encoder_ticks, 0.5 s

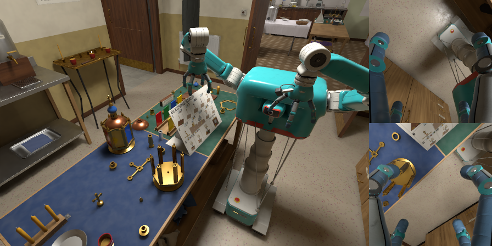R joints 132 77 -97 88 -54 108 129, 410 -328 1255, 0 0 -100, -1 100 0, 103, tips 0 -59 123, 58 0 123, 0 58 123, -58 0 123. L joints 119 38 -66 76 -61 111 -18, 414 67 1244, 0 0 -100, 0 -100 0, 126, tips 0 73 123, 73 0 123, 0 -73 123, -73 0 123. Torso joints 429. Base. Camera 1113 24 1645, -69 -41 -60, -51 86 -1
3548,2921,950,3055,1430,3276,3514,103,0,-59,123,58,0,123,0,58,123,-58,0,123,3405,2482,1298,2912,1349,3309,1842,126,0,73,123,73,0,123,0,-73,123,-73,0,123,429,0,0,2048

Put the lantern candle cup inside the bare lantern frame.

3487,3154,942,3219,1349,3260,3409,70,0,-46,123,35,0,123,0,35,123,-35,0,123,3405,2482,1298,2912,1349,3309,1842,126,0,73,123,73,0,123,0,-73,123,-73,0,123,429,0,0,2048
